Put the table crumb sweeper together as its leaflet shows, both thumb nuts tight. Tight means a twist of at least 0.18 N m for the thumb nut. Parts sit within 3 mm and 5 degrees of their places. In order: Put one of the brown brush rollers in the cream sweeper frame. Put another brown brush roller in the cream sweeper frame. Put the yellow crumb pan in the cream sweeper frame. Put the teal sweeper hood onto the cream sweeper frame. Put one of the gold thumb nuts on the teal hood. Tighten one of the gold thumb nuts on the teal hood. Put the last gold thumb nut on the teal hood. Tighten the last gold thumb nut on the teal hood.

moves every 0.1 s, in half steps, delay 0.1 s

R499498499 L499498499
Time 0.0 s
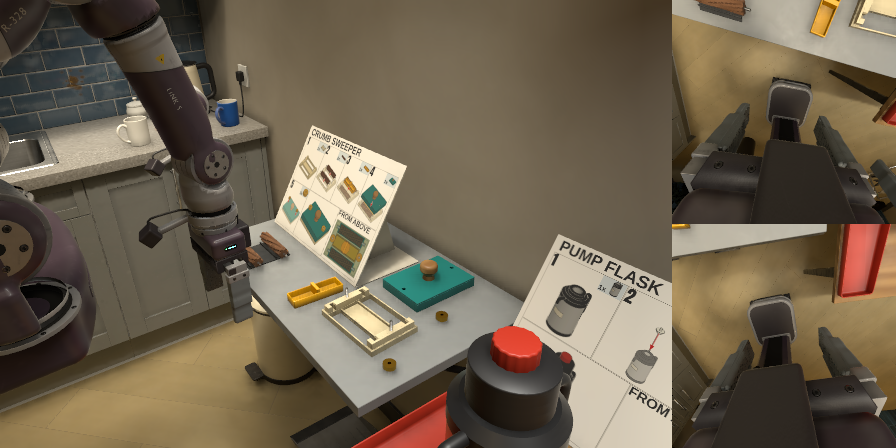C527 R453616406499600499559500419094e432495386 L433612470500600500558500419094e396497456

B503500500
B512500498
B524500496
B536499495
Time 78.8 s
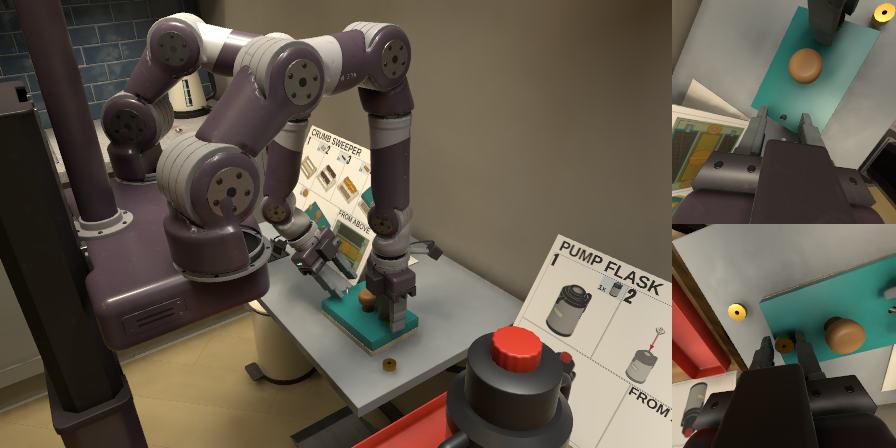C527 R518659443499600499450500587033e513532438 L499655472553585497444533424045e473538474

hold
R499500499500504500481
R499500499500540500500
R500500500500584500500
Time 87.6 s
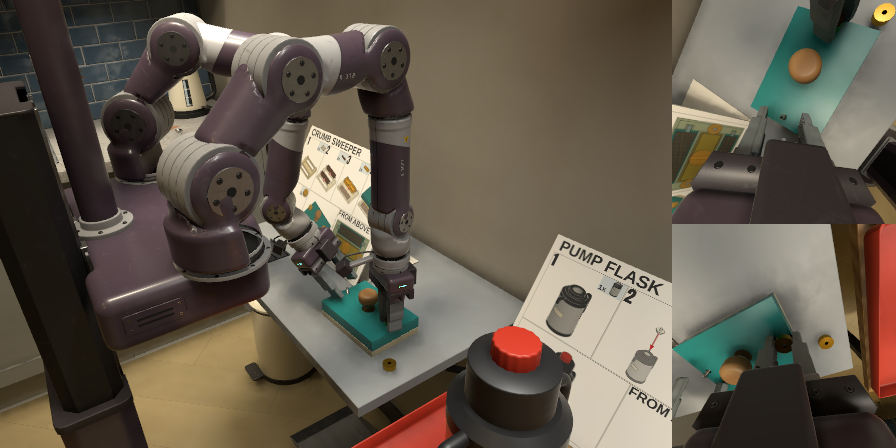C527 R519659443499600499525500403024e512532438 L498655472553585498444533424045e473538474

R497498500500616500500
R499498501500616500500
R499498501500616500500
R497498500500616500500
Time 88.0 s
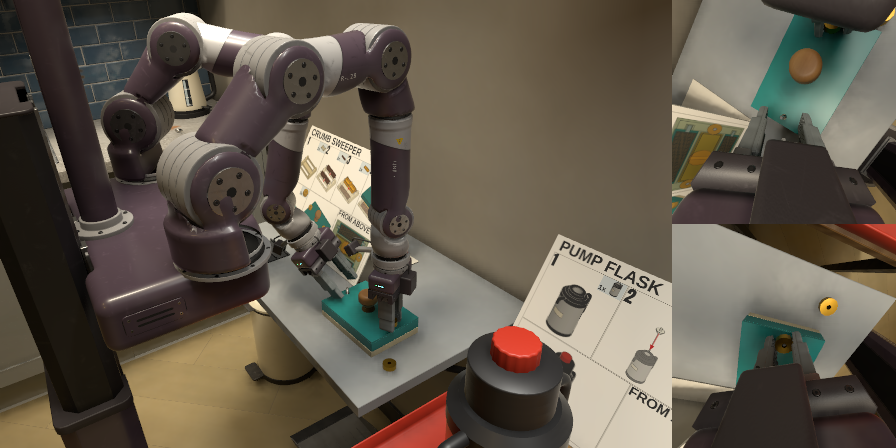C527 R519659443499600499436499424024e513532438 L498655472553585498444533424045e473538474

R497498500500616500500
R497498500500616500500
R497498500500616500500
R497498500500616500500
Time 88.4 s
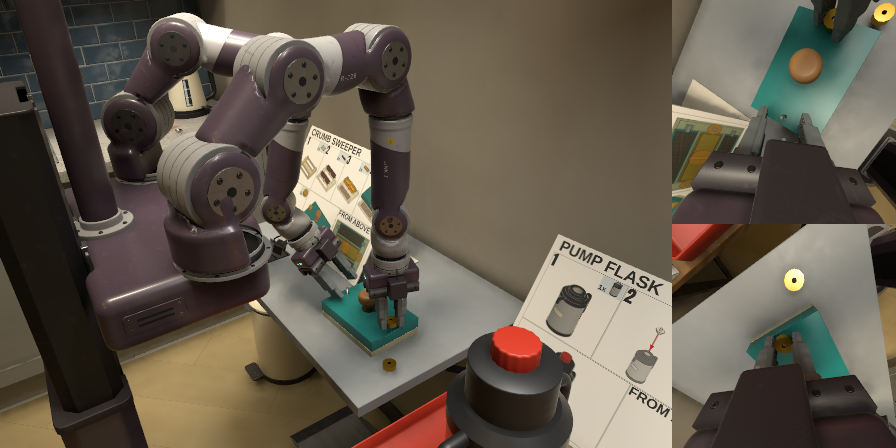C527 R519659443499600499401499488024e512532438 L498655472553585497444533424045e473538474

R496498501500614500500
R496498501500608500500
R496498501500570500500
hold
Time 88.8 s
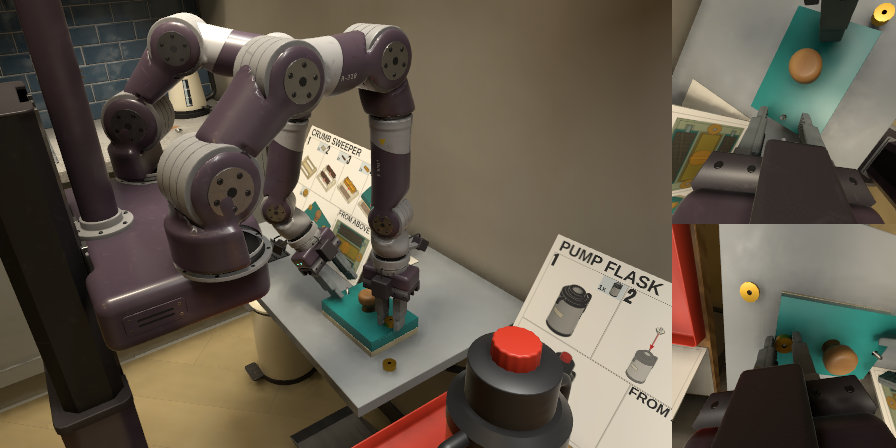C527 R519659442499600499424500565024e512532438 L498655472553585498444533424045e473538474

hold
hold
R496498501500452500510
R496498501500404500509
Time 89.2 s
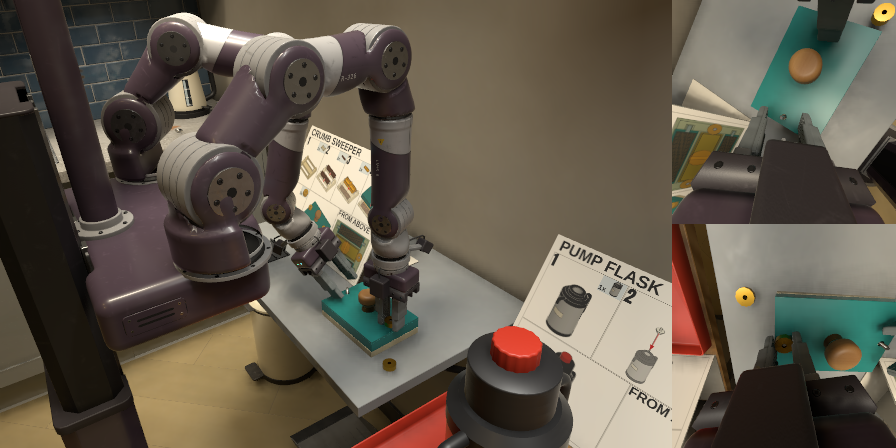C527 R519659442499600499423500564025e512532438 L498655472553585498444533424045e473538474

R497498500500382500500
R499500499500380500500
R499500499500382500500
R499500499500382500500
